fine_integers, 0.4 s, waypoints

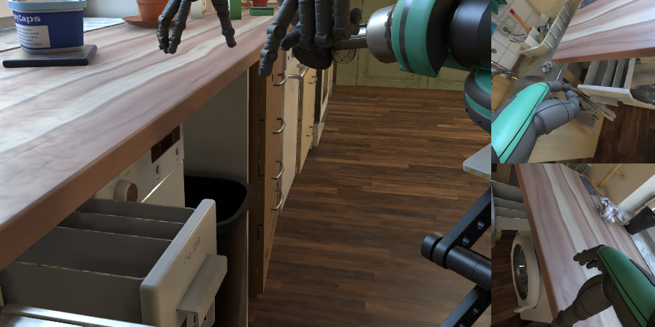R 450 -420 992, 0 0 -100, 100 0 0, 96, tips 15 -12 123, 21 106 124, 4 106 125, -13 107 122, -28 104 102. L 493 -50 1016, 0 0 -100, -100 0 0, 0, tips 35 -80 94, 29 -112 121, 6 -39 71, -10 -37 65, -23 -36 62. Camera 870 398 1120, -49 -79 -36, -85 53 0
45021,-41984,99151,-22194,-22224,15,9600,1492,-1201,12307,2112,10562,12425,393,10631,12533,-1256,10666,12164,-2816,10434,10224,49251,-4999,101560,22238,-22175,-19,0,3467,-8047,9394,2919,-11162,12096,573,-3900,7056,-997,-3732,6501,-2288,-3633,6242

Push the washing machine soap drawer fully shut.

44964,-41944,99309,-22196,-22226,10,9600,1492,-1200,12307,2112,10562,12425,393,10631,12533,-1256,10666,12164,-2816,10434,10224,49285,-5014,101073,22238,-22177,-13,0,3303,-7787,9460,2904,-10997,12134,577,-3994,6411,-983,-3766,5823,-2166,-3789,5461
